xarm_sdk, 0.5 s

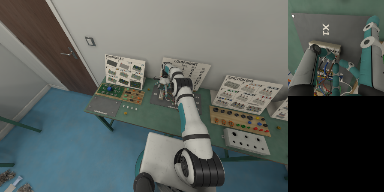R 690 177 898, -27 -7 -96, 63 -77 -12, 18, tips 0 -18 133, 107 -35 135, 10 14 133, -10 14 133, -108 -35 134. Base. Camera 13 206 1760, 53 14 -84, 25 -97 0
arm.set_servo_cartesian([689.9, 177.3, 898.0, -172.9, 14.8, 40.9])
arm.set_gripper_position(99)
arm.move_thumb(0.0, -17.6, 132.7)
arm.move_index(106.7, -34.7, 134.6)
arm.move_middle(10.2, 13.8, 133.0)
arm.move_ring(-10.1, 13.6, 133.0)
arm.move_little(-107.6, -35.1, 133.9)
base.move(0.0, 0.0, 0.0)

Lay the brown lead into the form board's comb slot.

arm.set_servo_cartesian([689.8, 177.3, 919.8, -172.9, 14.8, 40.9])
arm.set_gripper_position(100)
arm.move_thumb(0.0, -18.0, 132.8)
arm.move_index(110.7, -36.2, 131.0)
arm.move_middle(10.3, 14.2, 133.0)
arm.move_ring(-10.2, 13.9, 132.9)
arm.move_little(-113.6, -36.7, 128.5)
base.move(0.1, 0.1, 0.0)
